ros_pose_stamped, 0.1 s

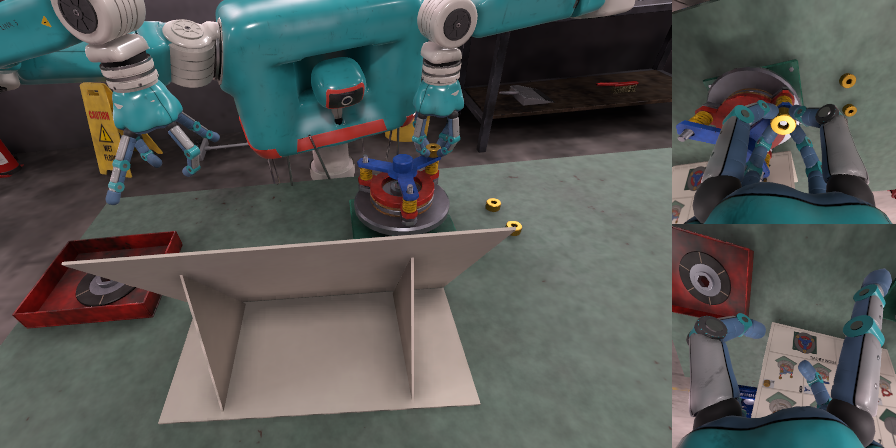R 326 -340 224, 0 0 -100, 75 66 0, 53, tips 0 -33 113, 92 0 112, 0 33 114, -96 0 108. L 329 106 145, -1 1 -100, -27 96 1, 22, tips 0 17 123, 17 0 123, 0 -19 123, -18 0 123. Base. Camera 854 -246 490, -74 21 -64, 34 94 -9
right_pose: {position: {x: 0.3257, y: -0.3396, z: 0.2243}, orientation: {x: -0.411, y: -0.912, z: 0.000, w: 0.002}}
right_gripper: {position: 0.0530}
right_thumb: {thumb_x: 0.0000, thumb_y: -0.0334, thumb_z: 0.1135}
right_index: {index_x: 0.0918, index_y: 0.0000, index_z: 0.1124}
right_middle: {middle_x: 0.0000, middle_y: 0.0330, middle_z: 0.1135}
right_ring: {ring_x: -0.0964, ring_y: 0.0000, ring_z: 0.1084}
left_pose: {position: {x: 0.3287, y: 0.1065, z: 0.1453}, orientation: {x: 0.136, y: -0.991, z: -0.004, w: 0.005}}
left_gripper: {position: 0.0217}
left_thumb: {thumb_x: 0.0000, thumb_y: 0.0166, thumb_z: 0.1226}
left_index: {index_x: 0.0173, index_y: 0.0000, index_z: 0.1230}
left_middle: {middle_x: 0.0000, middle_y: -0.0185, middle_z: 0.1231}
left_ring: {ring_x: -0.0179, ring_y: 0.0000, ring_z: 0.1226}
base: {forward: 0.0000, left: 0.0000, turn_left: 0.000}

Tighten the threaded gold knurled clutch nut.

right_pose: {position: {x: 0.3258, y: -0.3396, z: 0.2243}, orientation: {x: -0.411, y: -0.912, z: 0.000, w: 0.002}}
right_thumb: {thumb_x: 0.0000, thumb_y: -0.0335, thumb_z: 0.1135}
right_index: {index_x: 0.0951, index_y: 0.0000, index_z: 0.1092}
right_middle: {middle_x: 0.0000, middle_y: 0.0337, middle_z: 0.1134}
right_ring: {ring_x: -0.0957, ring_y: 0.0000, ring_z: 0.1086}
left_pose: {position: {x: 0.3293, y: 0.1064, z: 0.1461}, orientation: {x: 0.204, y: -0.979, z: -0.003, w: 0.005}}
left_gripper: {position: 0.0088}
left_thumb: {thumb_x: 0.0000, thumb_y: 0.0176, thumb_z: 0.1226}
left_index: {index_x: 0.0183, index_y: 0.0000, index_z: 0.1230}
left_middle: {middle_x: 0.0000, middle_y: -0.0195, middle_z: 0.1231}
left_ring: {ring_x: -0.0189, ring_y: 0.0000, ring_z: 0.1226}
